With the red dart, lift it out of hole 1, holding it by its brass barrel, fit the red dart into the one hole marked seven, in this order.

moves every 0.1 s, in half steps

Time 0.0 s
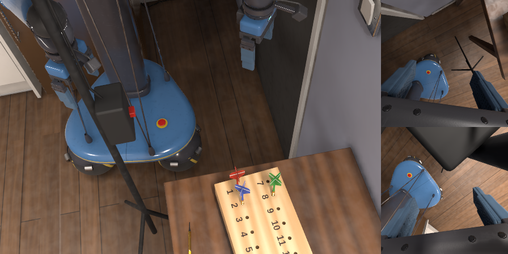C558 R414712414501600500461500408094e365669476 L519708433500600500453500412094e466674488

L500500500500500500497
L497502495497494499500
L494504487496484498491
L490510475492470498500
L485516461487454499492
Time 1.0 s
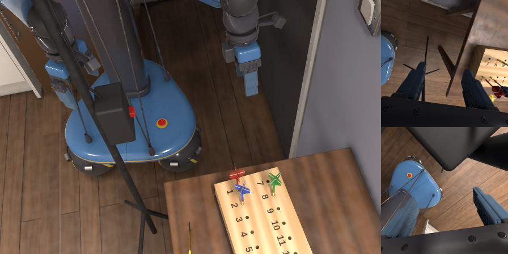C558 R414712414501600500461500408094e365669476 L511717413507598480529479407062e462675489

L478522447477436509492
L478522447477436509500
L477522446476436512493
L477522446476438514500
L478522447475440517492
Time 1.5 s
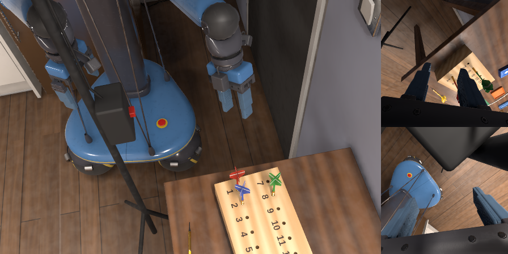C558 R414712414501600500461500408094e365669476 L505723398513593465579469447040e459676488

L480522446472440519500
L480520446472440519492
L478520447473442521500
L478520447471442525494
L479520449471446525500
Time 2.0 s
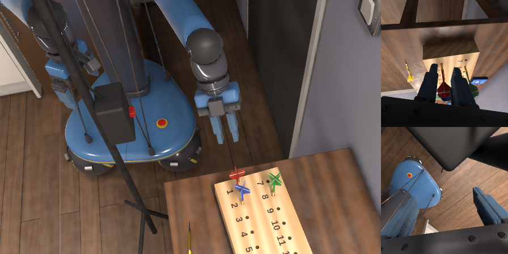C558 R414712414501600500461500408094e365669476 L499730383518585450598483505025e457675486

L481518452474450525497
L485514461479460522500
L489510474483472514500
L494506487491486508500
hold
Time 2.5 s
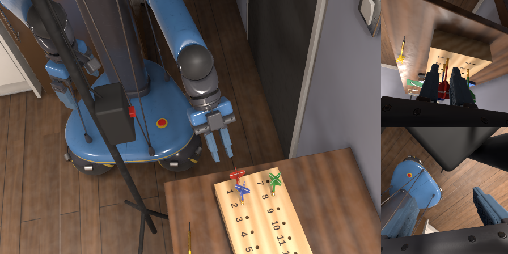C558 R414712414501600500461500408094e365669476 L495733375520580444594500534022e456675483

L500498500
hold
hold
L504504495
L508510487500498500500
L514520478
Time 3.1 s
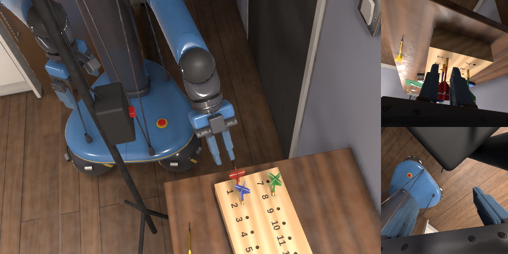C558 R413712415501600500461500408094e365669476 L497734373521580444594500534022e457674481

L522530468
L523534467
L520532469499500498497
L516528477
L510524483
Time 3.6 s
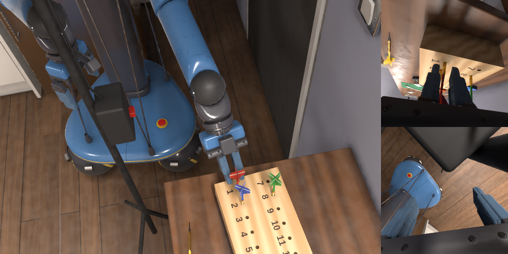C558 R414712414501600500461500408094e365669476 L502744365521580443594500534019e462668469

L507520485
L505518487
L503512491
hold
hold
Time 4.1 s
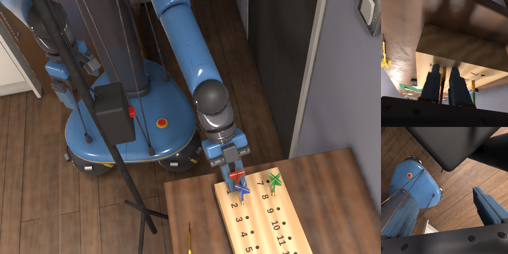C558 R414712414501600500461500408094e365669476 L503747363521580443594499534019e465665463

L498498501500498500497
L498498501500498500497
hold
hold
L500500500500500500497
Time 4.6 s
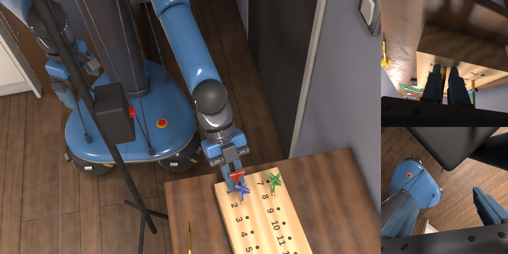C558 R413712414501600500461500408094e365669476 L503747363522580444594499535013e465665463

hold
L500500500500500500497
hold
L500498500500500500497
hold
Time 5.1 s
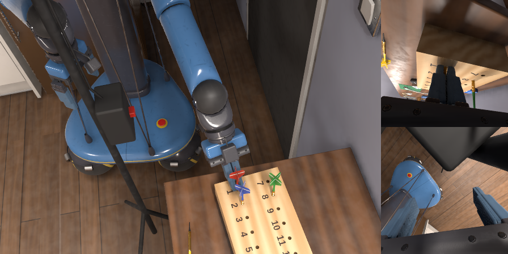C558 R414712414501600500461500408094e365669476 L503747363522580444594499535006e465665463

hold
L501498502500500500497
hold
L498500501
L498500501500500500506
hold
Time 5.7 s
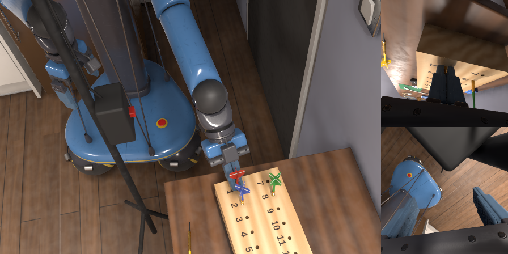C558 R414712414501600500461500408094e365669476 L503747363522580444594499535005e465665463

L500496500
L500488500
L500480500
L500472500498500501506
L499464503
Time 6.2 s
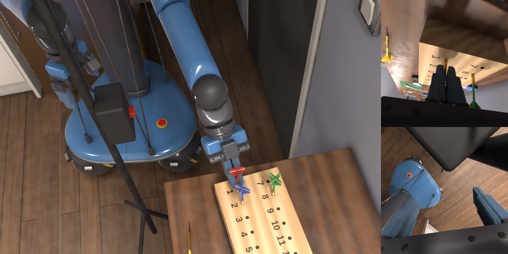C558 R414712414501600500461500408094e365669476 L503742363521580443594500535007e464666465

L501458502500500500506
L500458500
L500458500
L504464502
L511472505
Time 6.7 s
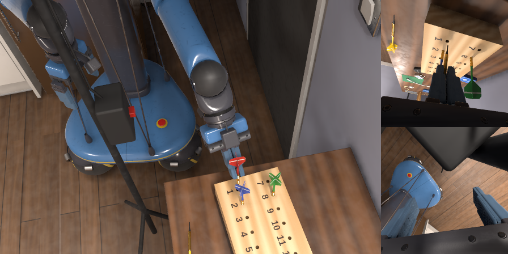C558 R413712414501600500461500408094e365669476 L503731363521580443594500535006e462669469

L525480512500498500500
L540488519500496500500
L549496517500494500500
L554504514500494500500
L548510510500494500500
